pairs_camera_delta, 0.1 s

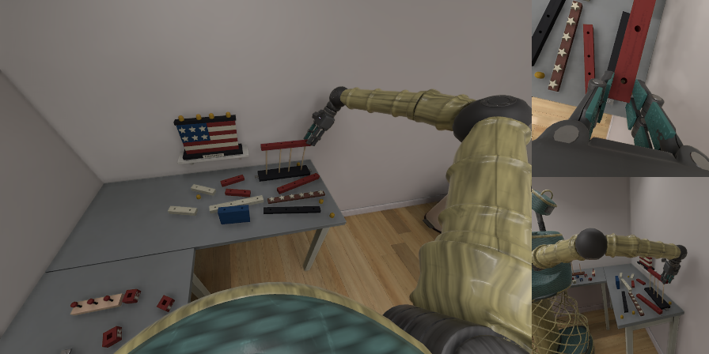R 233 -195 926, -42 70 58, -17 -68 71, 30. Base. Head -12 44. Camera 726, 0 -72 -69

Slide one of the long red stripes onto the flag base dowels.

position x=+0 y=+2 z=+2 rotation rx=+0.0 ry=-0.2 rz=+0.2 grip=-30 | base forward=+0 left=+0 turn_left=+0.0
